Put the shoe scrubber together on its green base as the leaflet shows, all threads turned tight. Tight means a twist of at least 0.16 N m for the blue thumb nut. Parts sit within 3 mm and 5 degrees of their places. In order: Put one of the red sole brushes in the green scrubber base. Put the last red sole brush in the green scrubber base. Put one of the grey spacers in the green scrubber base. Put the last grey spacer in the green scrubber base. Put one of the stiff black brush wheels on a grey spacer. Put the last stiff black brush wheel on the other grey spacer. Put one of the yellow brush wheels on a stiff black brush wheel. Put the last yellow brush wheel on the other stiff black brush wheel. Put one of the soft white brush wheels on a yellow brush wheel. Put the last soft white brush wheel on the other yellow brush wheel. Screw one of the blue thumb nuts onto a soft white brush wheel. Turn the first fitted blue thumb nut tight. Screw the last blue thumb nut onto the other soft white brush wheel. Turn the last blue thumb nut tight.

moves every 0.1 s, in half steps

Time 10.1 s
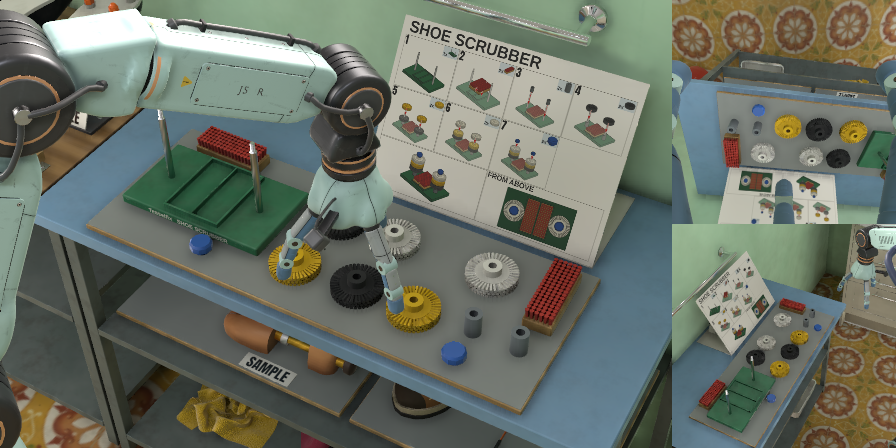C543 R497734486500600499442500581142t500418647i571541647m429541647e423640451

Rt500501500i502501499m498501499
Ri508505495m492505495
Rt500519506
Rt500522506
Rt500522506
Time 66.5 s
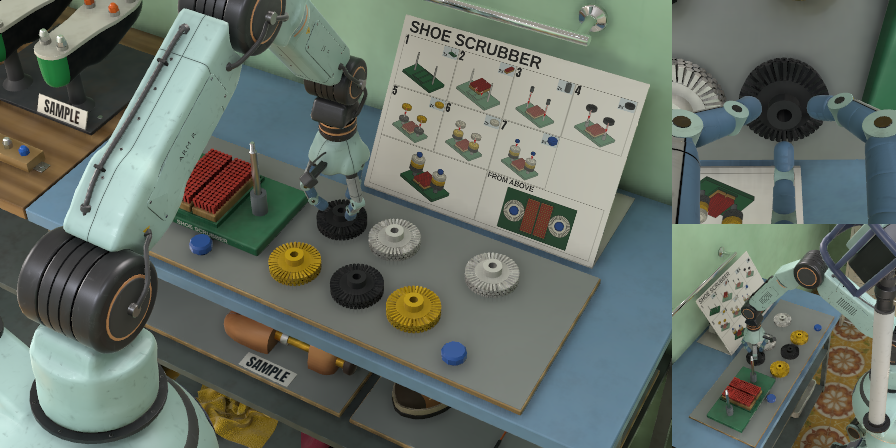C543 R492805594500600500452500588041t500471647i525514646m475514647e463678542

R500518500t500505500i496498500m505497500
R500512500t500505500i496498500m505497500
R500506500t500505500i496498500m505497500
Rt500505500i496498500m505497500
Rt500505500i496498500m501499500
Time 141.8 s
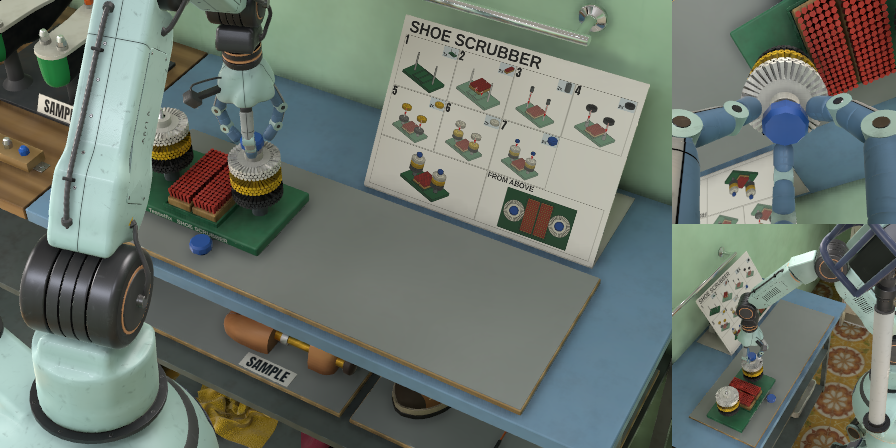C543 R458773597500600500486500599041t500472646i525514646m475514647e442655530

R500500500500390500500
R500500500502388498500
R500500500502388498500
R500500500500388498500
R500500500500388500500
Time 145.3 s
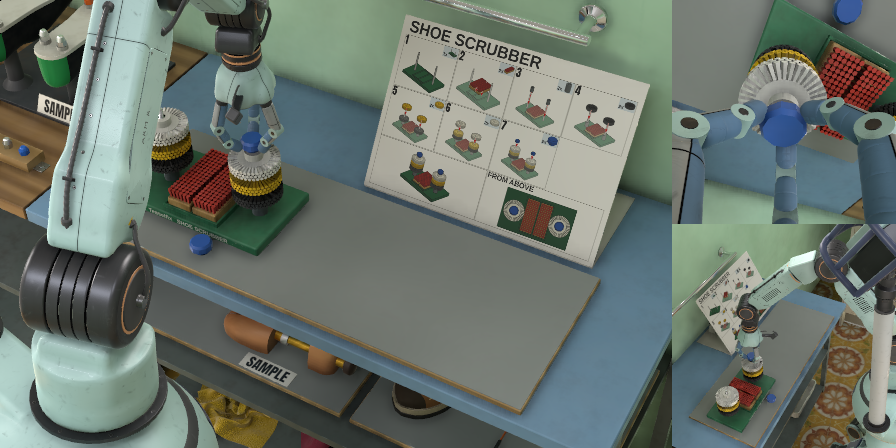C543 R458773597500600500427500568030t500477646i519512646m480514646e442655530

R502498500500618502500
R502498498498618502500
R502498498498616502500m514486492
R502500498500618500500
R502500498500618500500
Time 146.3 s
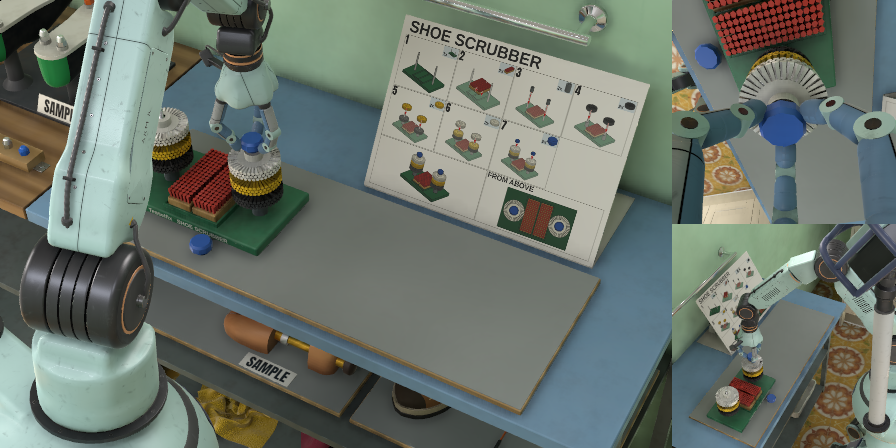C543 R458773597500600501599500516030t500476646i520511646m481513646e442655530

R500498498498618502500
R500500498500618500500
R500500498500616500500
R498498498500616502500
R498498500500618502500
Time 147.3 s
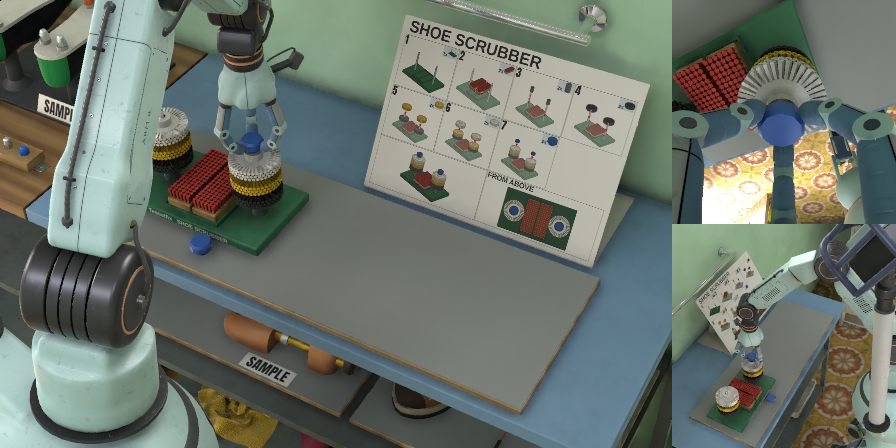C543 R458773597500600500508500400030t500476646i519511646m479511647e442655530

Rt500507497i494496497m507492496
R498500502500498500500t500503499i498499499m503497499
R498500502500496500500t500499500i501500500m499501500
R500500500500492500500t500497500i502501500m498502500
R500500500500482500500t500497500i502501500m497501500
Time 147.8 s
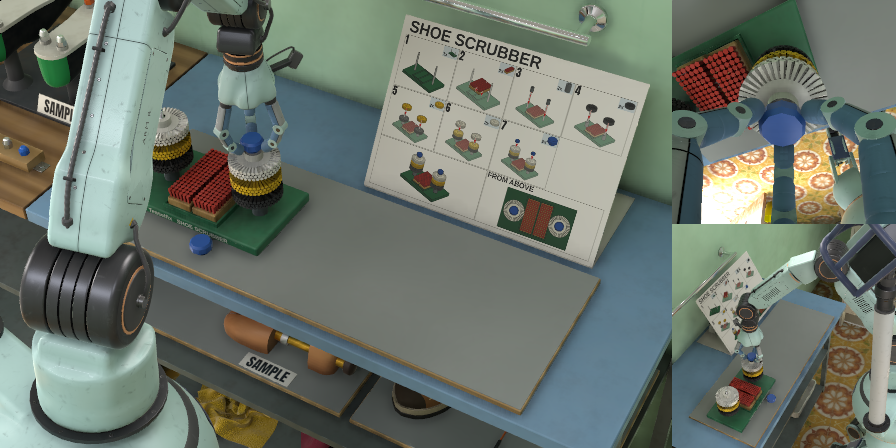C543 R458773597500600500511500401034t500474647i521512646m478513647e442655530

R500500500500446498500
R500500500502408498500
R500500500500392500500
R500500500500388500500i502501500m499501500
R500500500500388500500
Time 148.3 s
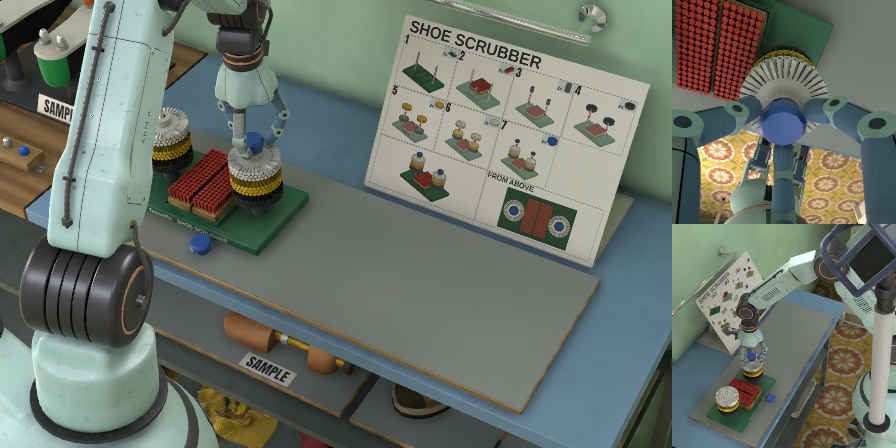C543 R458773597500600500580500439038t500472647i522513646m476513647e442655530

R500500500500388498500i502501500
R500500500500388498500
R500500500500388500500i501500500
R500500500500388500500
R500500500500390500500i501500500
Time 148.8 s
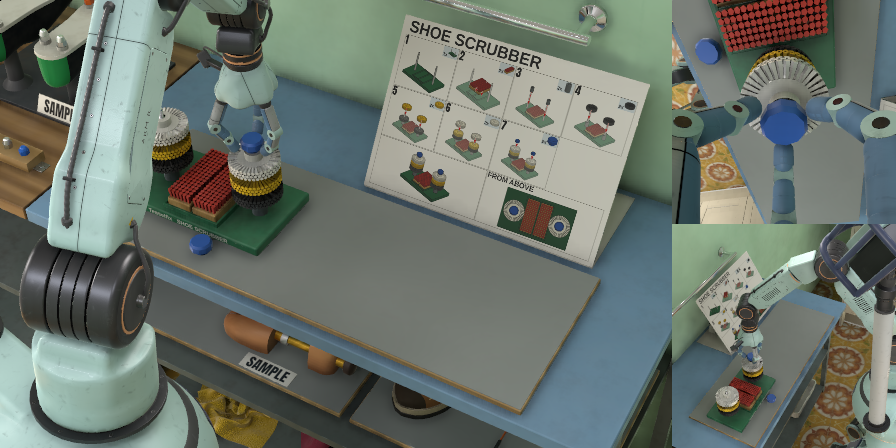C543 R458773597500600500595500531040t500472647i524514646m475514647e442655530

R500500500500388500500
R500500500500388500500
R500500500500388498500
R500500500500388498500
R500500500500388500500
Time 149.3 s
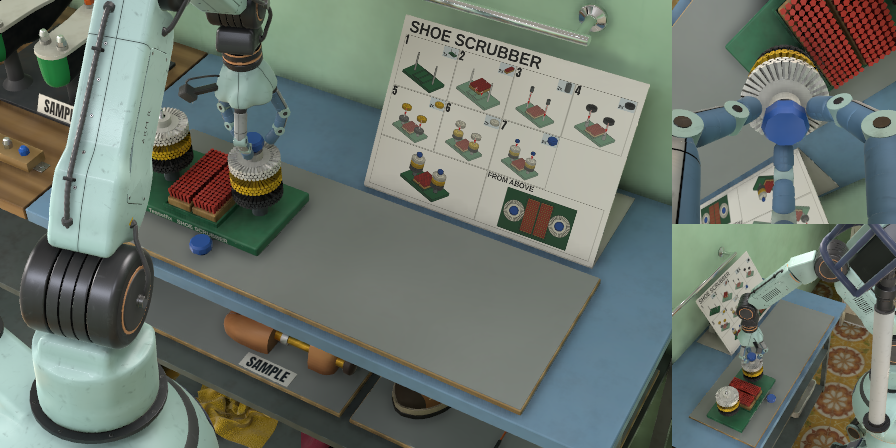C543 R458773597500600500508500600041t500472647i525514646m475514647e442655530

R500500500500388500500
R500500500500390500500
R500500500500388498500
R500500500502388498500
R500500500502386500500
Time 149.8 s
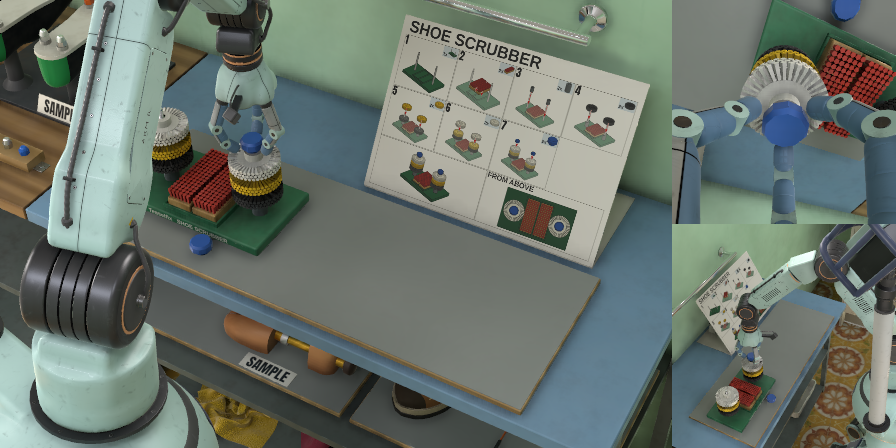C543 R458773597500600500423500564041t500472647i525514646m475514647e442655530

R500500500500388500500
R500500500500388498500
R500500500500388498500
R500500500500388498500
R500500500500388500500
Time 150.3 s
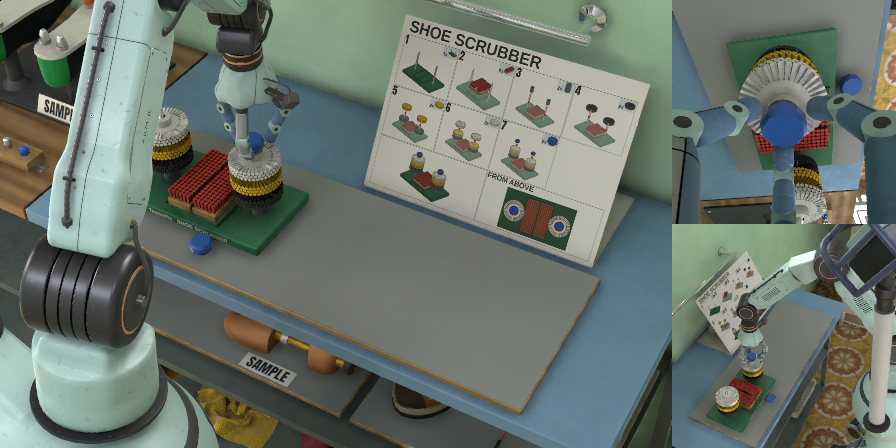C543 R458773597500600500411500454041t500472647i525514646m475514647e442655530

R500500500500394500500
R500500500500436500500
R500500500500478500500
hold
hold
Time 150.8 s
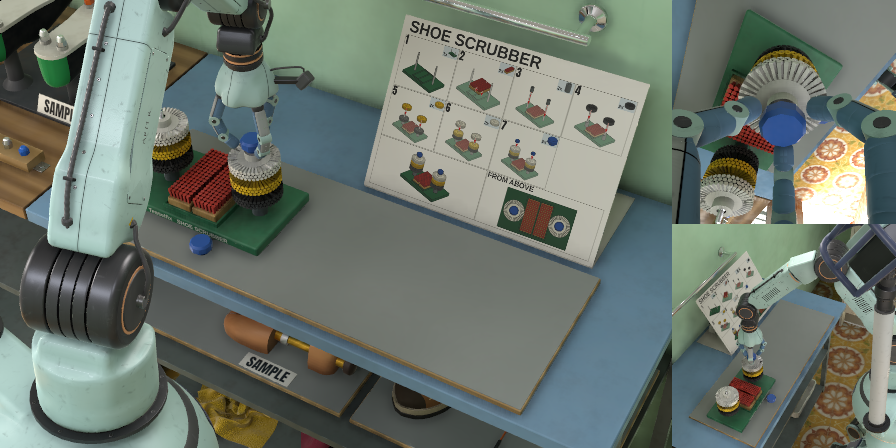C543 R458773597500600500445500416041t500472647i525514646m475514647e442655530

R500500500502502500500t500505500i496498500m505497499
R500500500500504500500
R500500500500506500500t500505500i496498500m505497500
R500500500500510500500t500500499i496498500m501500500
R500500500500528500500t500503499i498499499m503498499
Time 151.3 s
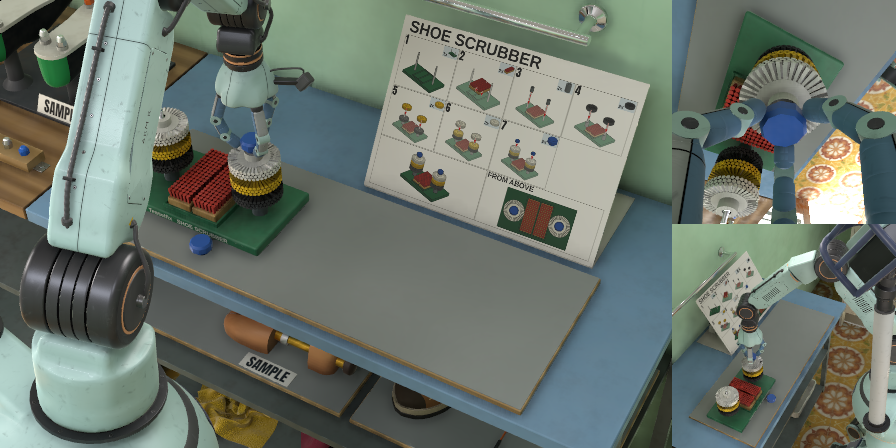C543 R458773597500600500441500419034t500475647i522513647m478513647e442655530

R500500500500552500500t500508497i492495496m509494496
R500500500500582500500t500513495i486492493m515490492
R500500500500604500500t500514494i484491492m516488491
R500500500500616502500t500513495i485492493
R502500500500618502500
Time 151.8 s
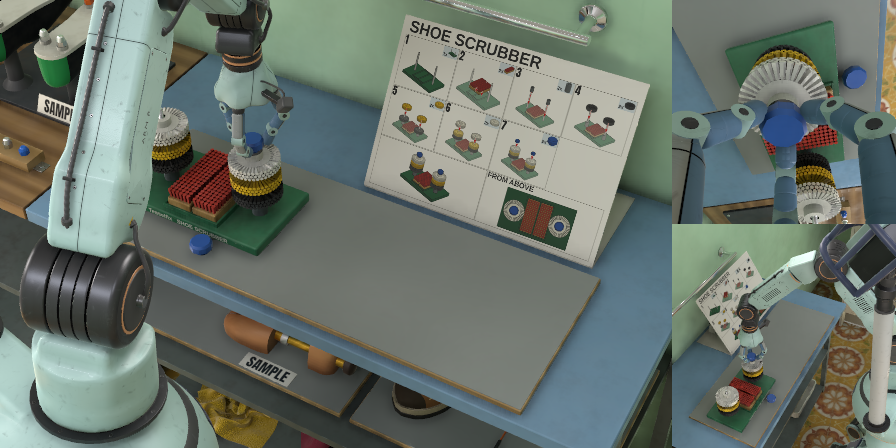C543 R458773597500600500401500486030t500477646i520511646m480513646e442655530

R502500500498618502500m514487492
R500500500498618500500
R502500500500618500500
R502500500500618502500
R502500500500616502500
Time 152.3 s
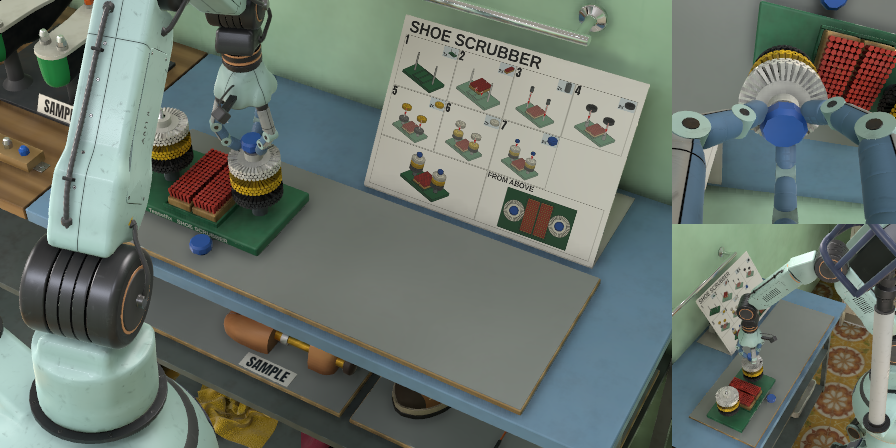C543 R458773597500600500444500583030t500477646i520512646m480513646e442655530

R502500500500618502500
R502500500500618500500
R502500500500618500500m513486492
R502500498500618502500
R502500498500618502500
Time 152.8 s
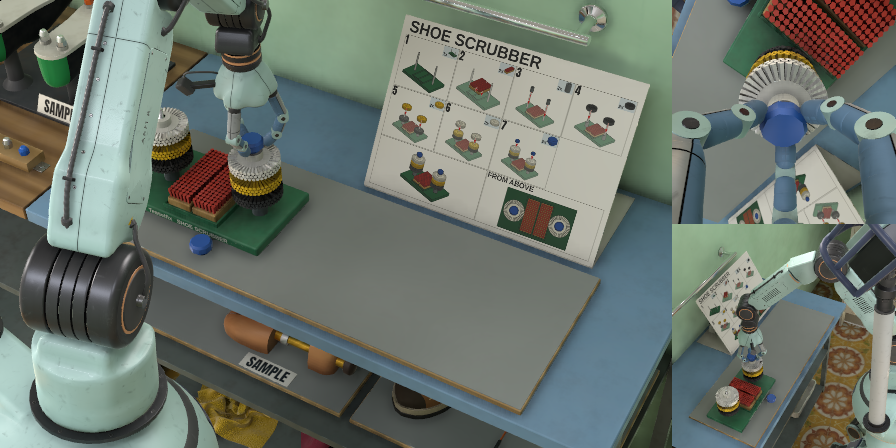C543 R458774597500600500550500587030t500477646i520512646m480513646e442655530

R502500498500618502500
R502500498500618502500
R502500498500618502500
R502500498500616500500
R502500498498616500500i485493493m513486493
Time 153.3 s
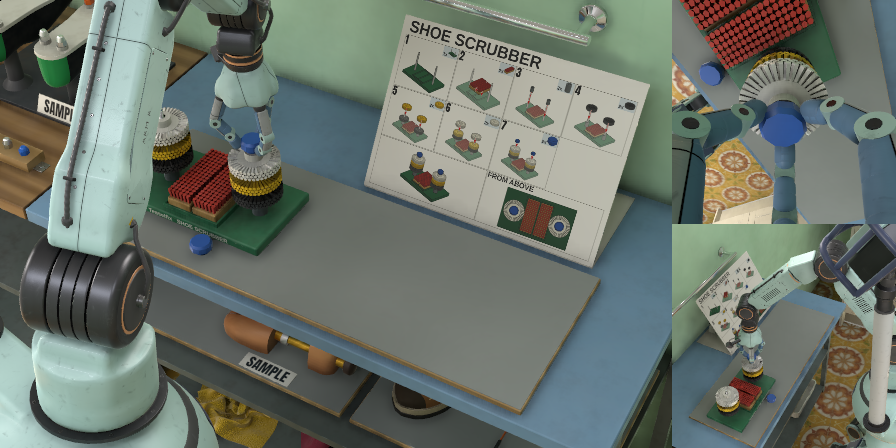C543 R458774597500600500600500493030t500477646i520511646m480512646e442655530

R500500498500616502500
R500500498500616502500
R500500498500618500500
R500500498498616500500
R500500498500608500500
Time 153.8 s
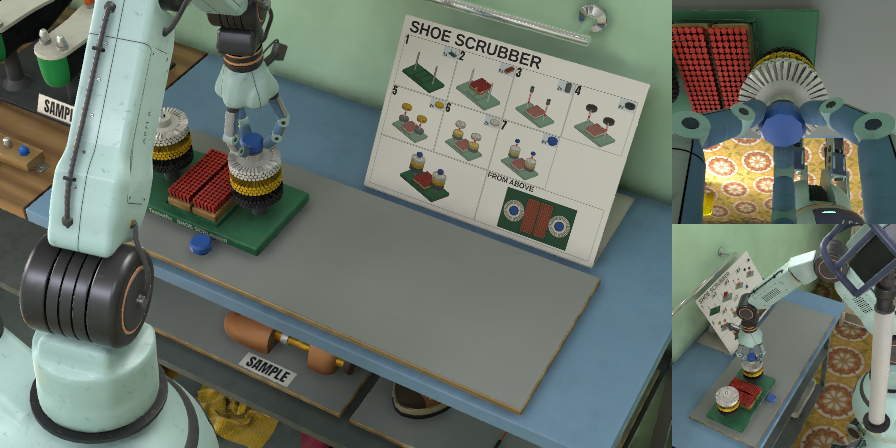C543 R458774597500600500547500412030t500477647i519512646m479512646e442655530

R500500498500568500500
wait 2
R498500500500500500500
Rt500510496i490494495m511490494
Rt500503499i497498499m504496499
R500500500500496500500t500499500i501501500m499500500
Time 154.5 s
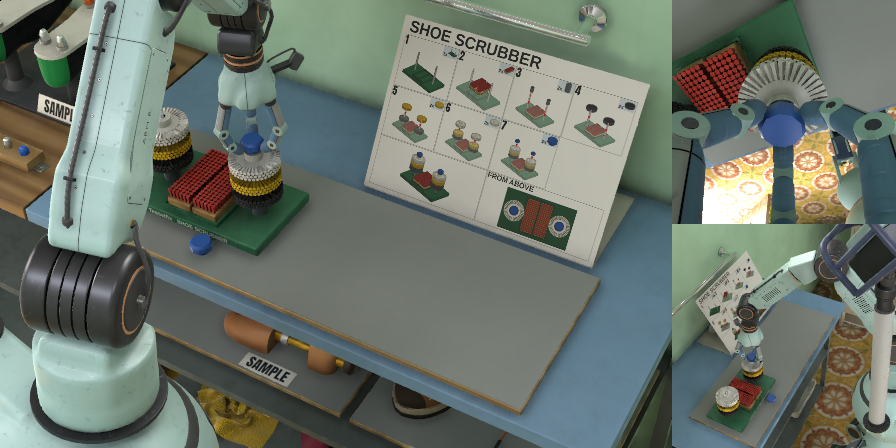C543 R458774597500600500508500400031t500476647i519512646m479511646e442655530

R500500500500492500500t500497500i502502500m497502500
R500500500500482500500t500497500i503502500m497502500
R498500500500444500500
R500500500500404498500
R500500500500388498500t500499500i501500500
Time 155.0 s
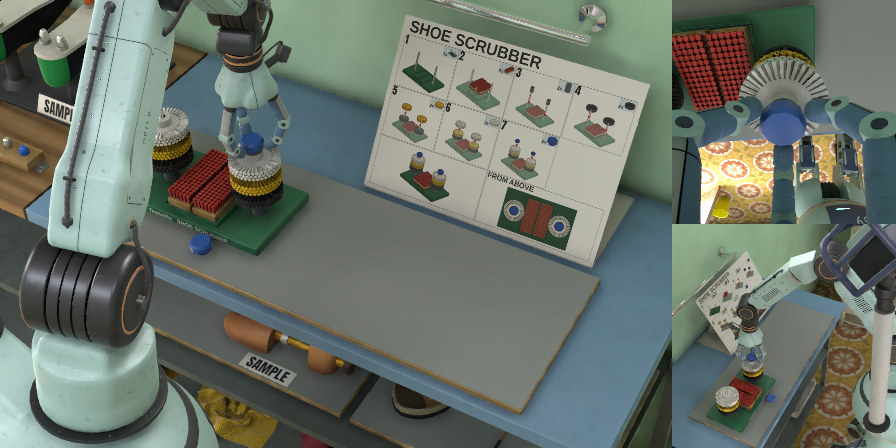C543 R458774597500600500549500413039t500472647i522514646m476513647e442655530

R500500500500384500500i501500500
R500500500500384500500i501500500
R500500500502384500500i502500501
R500500500502384500500
R500500500500384498500i501500500
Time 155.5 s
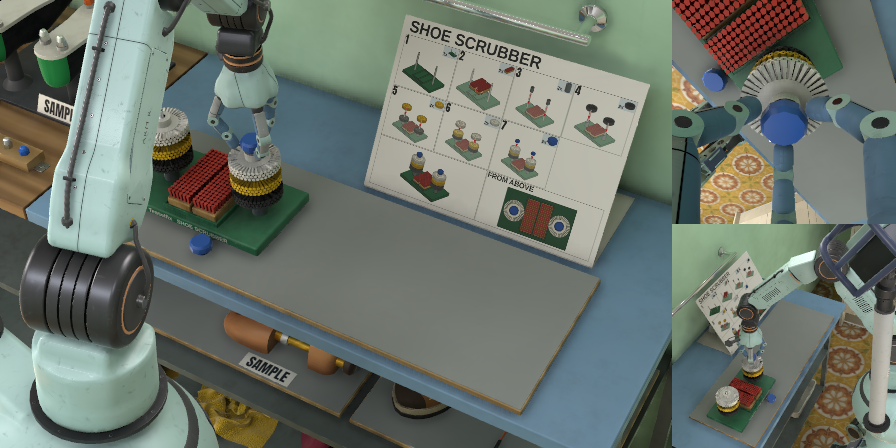C543 R458774597500600500600500504040t500472647i524514647m476514647e442655530

R500500500500384498500
R500500500500384500500
R502500500500384500500
R500500500500384498500
R500500500500384498500m500501500
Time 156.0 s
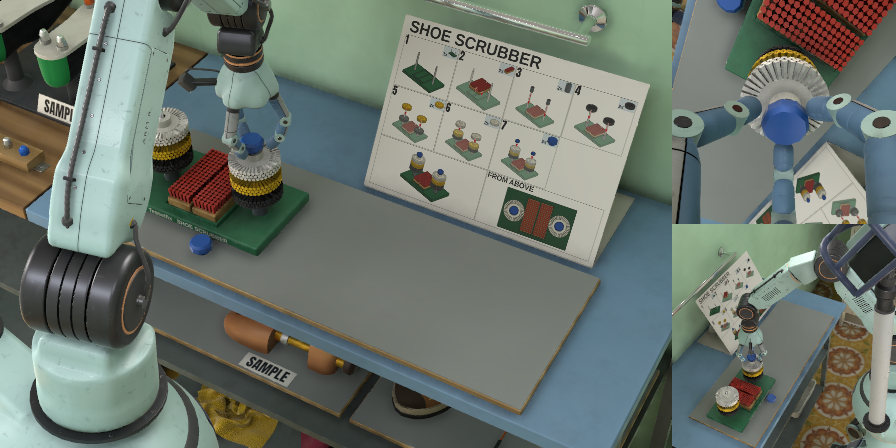C543 R458774597500600500541500591040t500472647i524514646m476514647e442655530

R500500500500384500500
R500500500500382500500
R500500500500384498500
R500500500500384498500
R500500500500392500500
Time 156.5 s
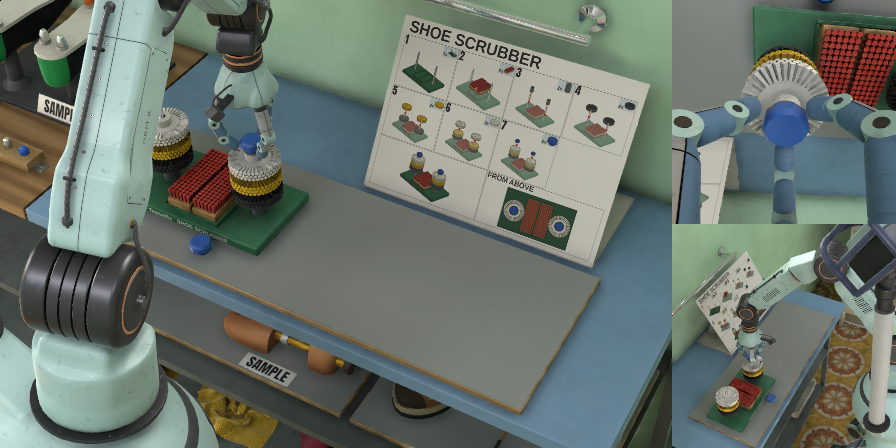C543 R458774597500600500437500577041t500472647i524514646m476514647e442655530

R500500500500434500500
R500500500500476500500
hold
hold
R500500500500502500500t500506500i496498500m505497500
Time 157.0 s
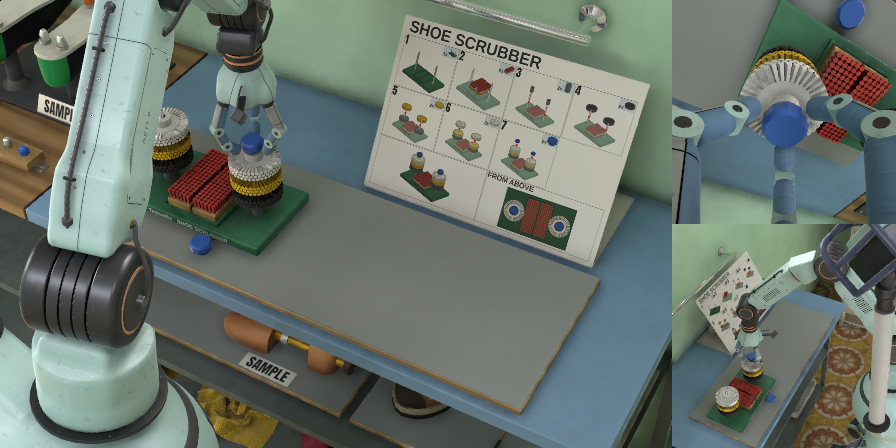C543 R458774597500600500417500555041t500472647i524514646m476514647e442655530

R500500500500504500500
R500500500500506500500t500506500i496498500
R500500500500510500500t500506500i501500500m500499500
R500500500500528500500t500504498i495497498m506496497
R500500500500552500500t500509496i487493495m513491494
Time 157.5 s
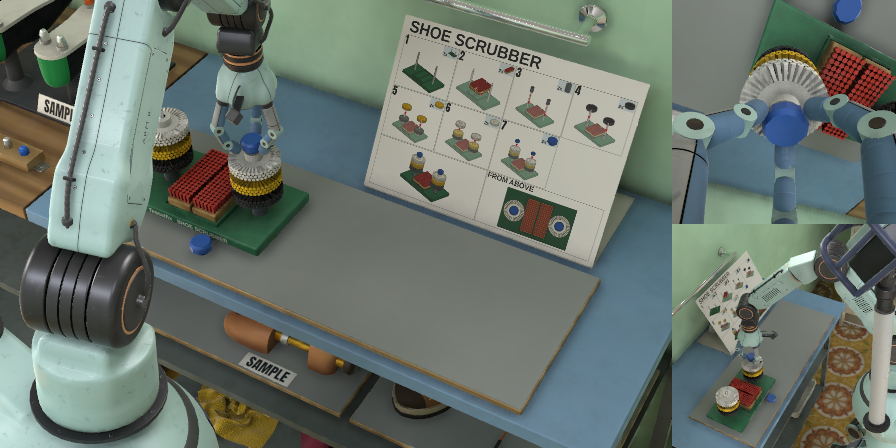C543 R458773597500600500424500565033t500478647i523513647m478513647e442655530

R500500500500580500500t500514492i480490490m520487489
R500500500500604500500t500515493i480490490m520487489
R500500500500612502500
R500498500500614502500m519488490
R502498500500616500500i480491491
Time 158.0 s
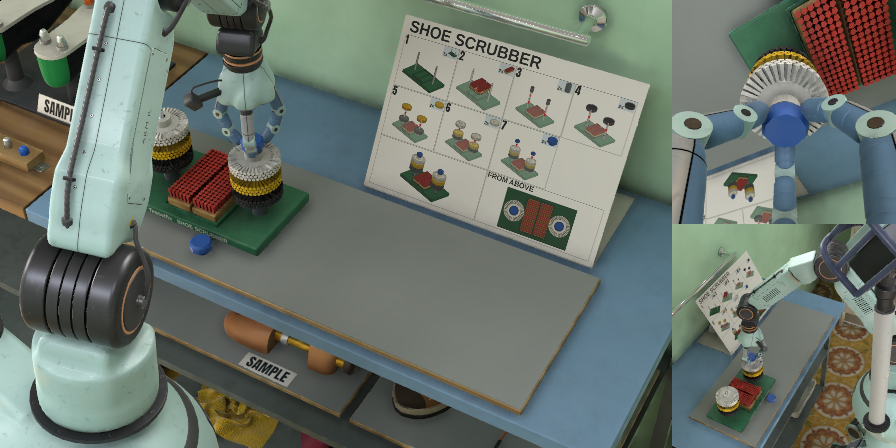C543 R458774597500600500507500600030t500478646i522511646m480513646e442655530

R502498500500616500500i480492491
R502498500500616502500
R502498500500616502500
R502498500500614500500
R502498500500614500500
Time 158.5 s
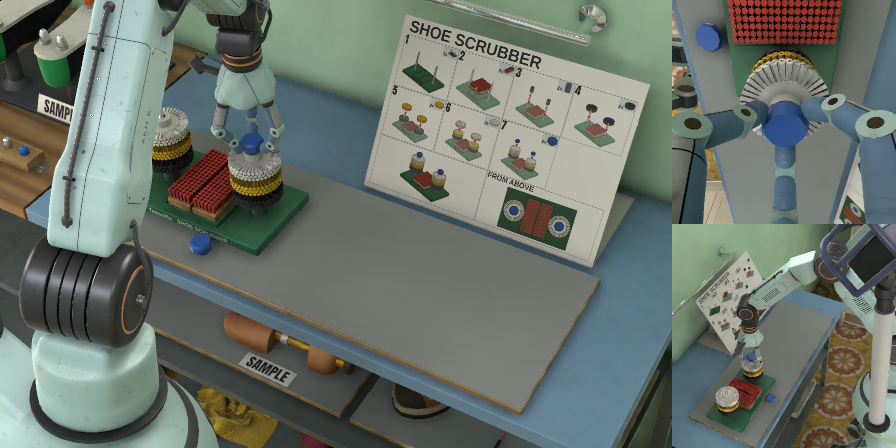C543 R458774597500600500592500539030t500478646i522511646m480513646e442655530

R502498500500616502500
R504498500500614502500i479493490m518487490
R504498500500602500500
R502498500500592500500i477496490m515485491
R502498502500580500500m513484491
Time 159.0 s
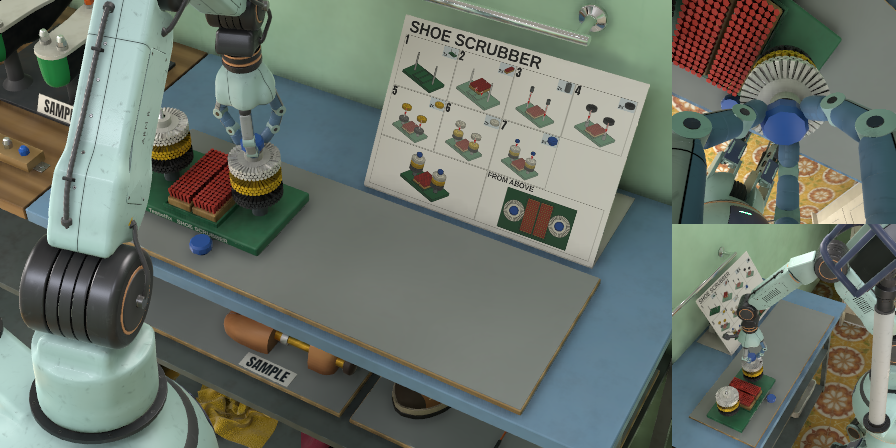C543 R458774597500600500587500451030t500477647i523510646m484515646e442655530

R504498502500568500500m510481492
R504498500500556500500i477498491m508477492
R502498498500544500500i477501491m507474491
R500498498500526500500i480503492m507472490
Rt501517492i480505492
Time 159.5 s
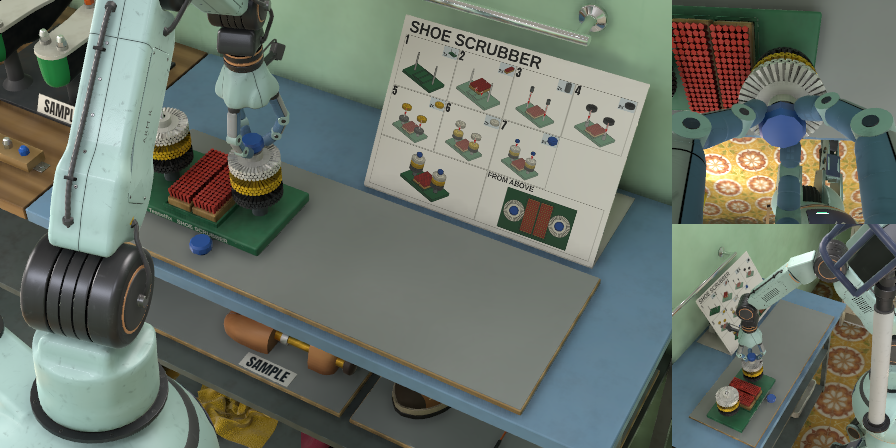C543 R458774597500600500550500413029t500477647i521506645m482515646e442656531

hold
Rt501517492i478506492
R500498498500504500500
R500498496500512500500
R500498496500518500500
R500498496500514500500
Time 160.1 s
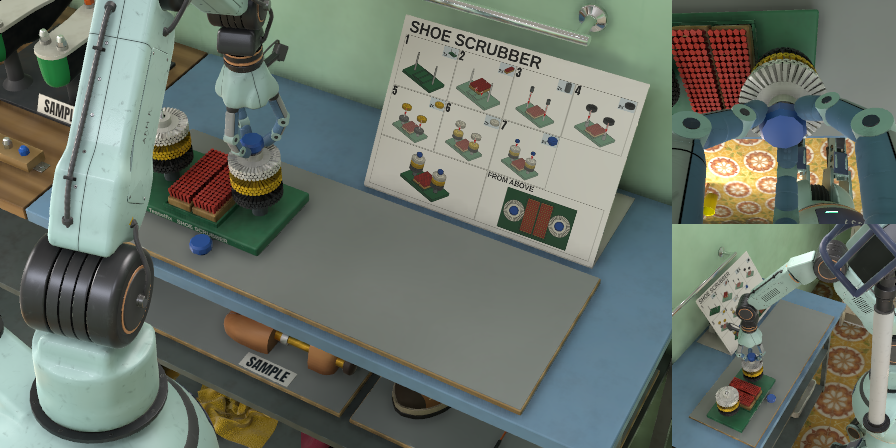C543 R458774598500600500544500410029t500478646i521506645m481515646e442656531

hold
hold
R500496496t501512495i483502494m512484492
R500494496t500504498i495501498m504494498
R500484496t500499500i501501500m499500500
R498470496t500497500i502503500m497501500
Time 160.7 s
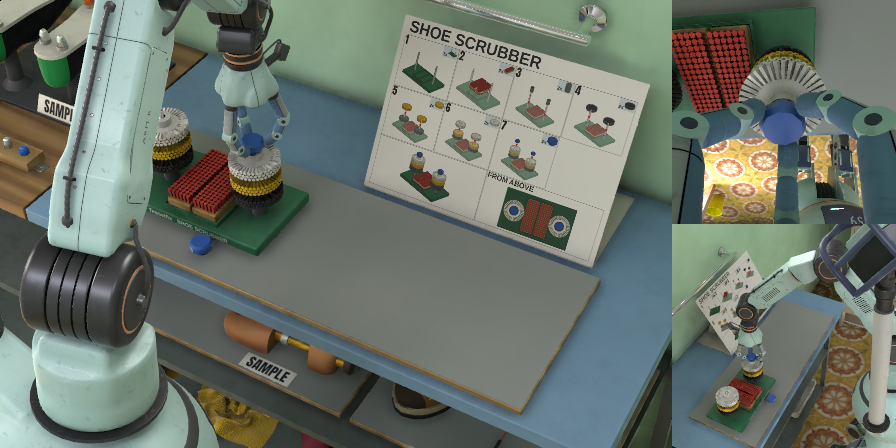C543 R458772597500600500542500409035t500474647i524506646m480515647e442655530

R494444495500496500500t500496500i503503500m495502500
R487430491500486500500t500489500i509508501m489504500
R476436482500458500500t500490500i508509501m490503500
R466452475500428500500i505508501
R457476470500408500500m497500500
